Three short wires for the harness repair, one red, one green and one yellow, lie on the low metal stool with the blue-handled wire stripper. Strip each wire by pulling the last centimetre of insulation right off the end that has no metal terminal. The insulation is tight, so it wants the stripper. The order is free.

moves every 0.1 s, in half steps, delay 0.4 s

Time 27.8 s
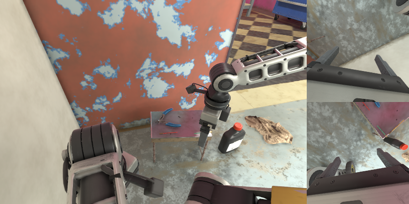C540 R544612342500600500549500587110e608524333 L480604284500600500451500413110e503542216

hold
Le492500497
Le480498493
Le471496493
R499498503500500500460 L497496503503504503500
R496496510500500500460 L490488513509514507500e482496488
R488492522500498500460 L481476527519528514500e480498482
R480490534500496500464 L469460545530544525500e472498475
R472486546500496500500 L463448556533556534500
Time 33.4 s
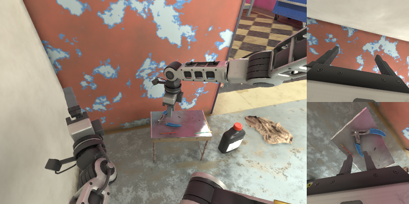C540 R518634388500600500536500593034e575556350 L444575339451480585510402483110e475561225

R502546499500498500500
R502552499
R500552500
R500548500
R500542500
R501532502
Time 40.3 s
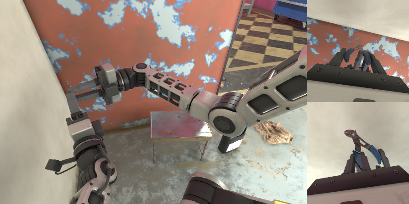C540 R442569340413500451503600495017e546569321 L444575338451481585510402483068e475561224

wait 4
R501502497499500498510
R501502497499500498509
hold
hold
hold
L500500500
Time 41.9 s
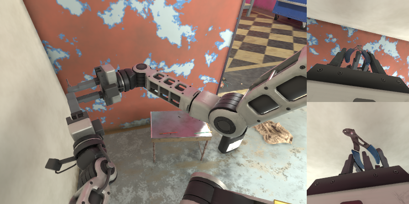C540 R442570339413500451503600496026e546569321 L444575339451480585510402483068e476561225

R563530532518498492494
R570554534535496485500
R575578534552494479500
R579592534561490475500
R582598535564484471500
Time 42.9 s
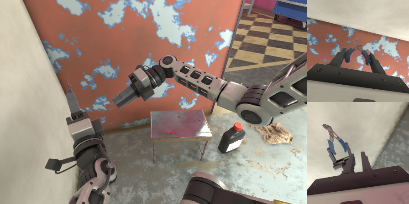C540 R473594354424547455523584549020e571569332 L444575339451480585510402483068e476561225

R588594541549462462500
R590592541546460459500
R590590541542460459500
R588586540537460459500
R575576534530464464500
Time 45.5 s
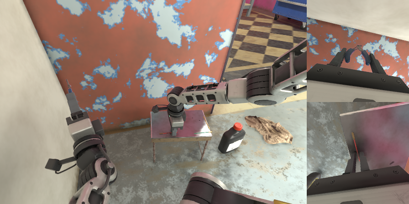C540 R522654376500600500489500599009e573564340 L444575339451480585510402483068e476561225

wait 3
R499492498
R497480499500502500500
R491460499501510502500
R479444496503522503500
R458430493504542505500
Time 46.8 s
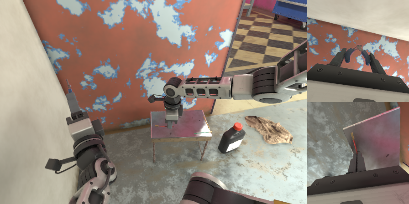C540 R513638375496600504519497598002e576563341 L444575339451480585510402483068e476561225

R417414487501584519500
R419414488500582522500 L500500500500500500510
R419414486498582522500
R419414486497582525500 L500500500500500500496
R417414487497582525500
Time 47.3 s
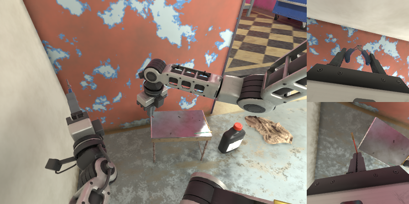C540 R493617372489599513577500564002e567566336 L444575339451480585510402483068e476561225

R417414487496580528500 L500500500500500500504
R417414487494580528500
R419414488493578531500 L500498500500500500505
R421416487491576532500
R425424486491570532500 L500500500500500500504
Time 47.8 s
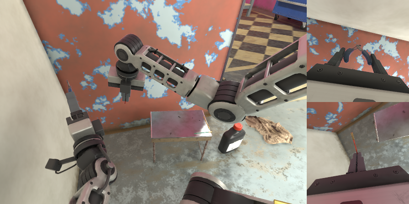C540 R469591368480595524596524487002e541565326 L444575339451480585510402483078e476561225

R433442484493556525500
R445462482494538518500 L500500500500500500504
R459484480498520510500
R470500480 L500498500500500500504
R481508484
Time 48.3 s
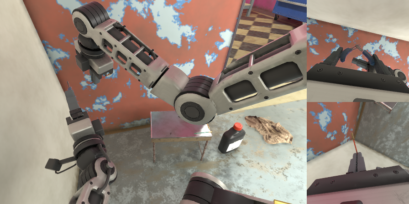C540 R449571364473591532559542431002e521554318 L444575339451480585510402483088e476561225

R487506490
hold
hold
hold
hold
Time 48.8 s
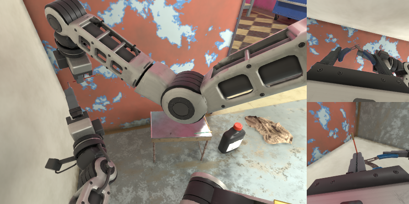C540 R441570360472590534551543426002e516551314 L444575339451480585510402483096e476561225

hold
R497500499 L500500500
R493500499
R490500498
R490500496
R491500493
R491498493
R491498493
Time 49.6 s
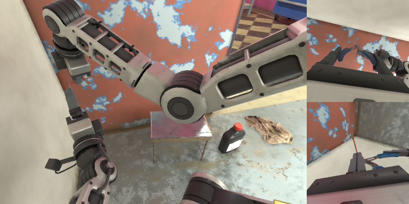C540 R440570360472590534551543426002e516550314 L444575339451480585510402483096e476561225

R491500495
hold
hold
hold
R498500501
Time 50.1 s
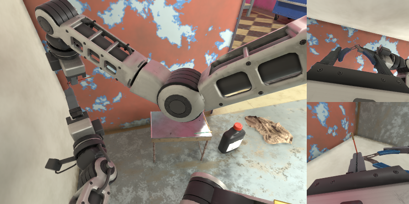C540 R438570358472590533551543426002e514548314 L444575339451480585510402483096e476561225

R496500500 L500500500500500500494
R496500502
L500500500500500500493
R499500503
R499500503 L500500500500500500493
R499500503
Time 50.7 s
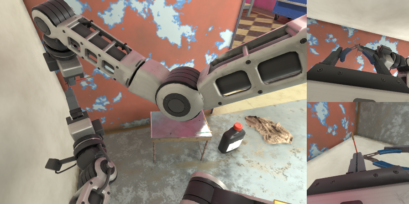C540 R437570358472590533551543426002e514548314 L444575339451480585510402483090e476561225

R499500503
hold
hold
L499500498500500500495
hold
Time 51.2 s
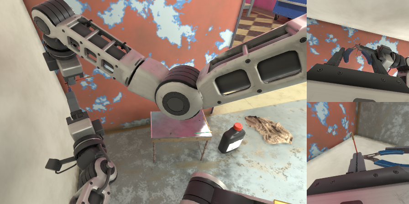C540 R436570358472590533551543426002e513547314 L444575339451481585510402483076e476561225

hold
R499500503 L500500500500500500490
L500500500500500500490
L500500500500500500490
L502498499501500502490
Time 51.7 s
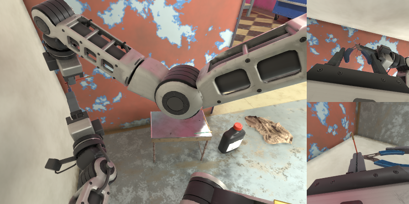C540 R436570358472590533551543426002e513547314 L444575339451481585510402483074e475561225

L502498499501500502490
hold
R500500500 L500500500502500499500
hold
hold
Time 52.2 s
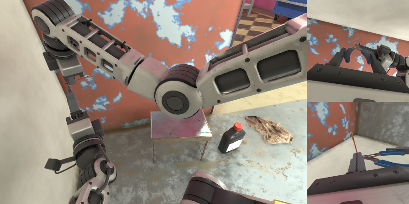C540 R436570359472590533551543426002e513547314 L444575339451481585510402483072e475561225

R503500501503506497500
R505500502503514492500
R504500500505516491500
R504500500505514491500
R505500502501506497500
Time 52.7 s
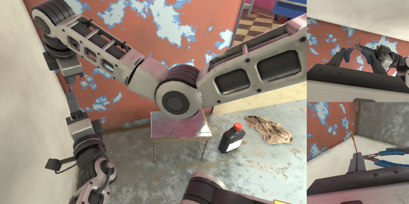C540 R436570359472590534551544426002e513547314 L444575339451480585510402483072e475561225

R506500504497496503500 L499498498
R507502506496488506500
R505502507496486506500
R502502506498490505500
hold
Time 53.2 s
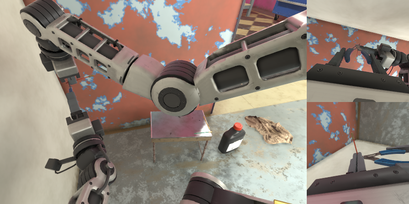C540 R437570359479590537546543423002e512546314 L444575339452480585510402483072e475561225

hold
R500502500501508502500
R499502498499516503500
R498502496497522503500
R497500497498524505500
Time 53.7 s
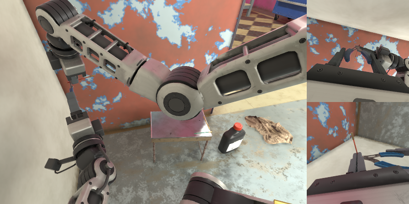C540 R438570360473590534550543425002e514548314 L444575339452481585510402483072e475561225

R497500497498522505500
R496500495499520503500
R496502495499518503500
R498500494499518503500
R498500496497516503500
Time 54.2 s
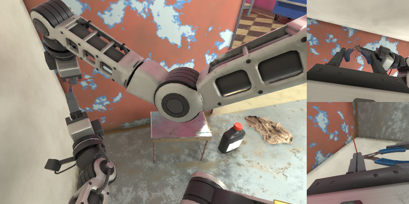C540 R437570359475590537534543417002e513547312 L443575339451481585510402483072e476561225

R496500495497516503500
R496500495499514503500
R496500495499514503500
R497500497499510503500
hold
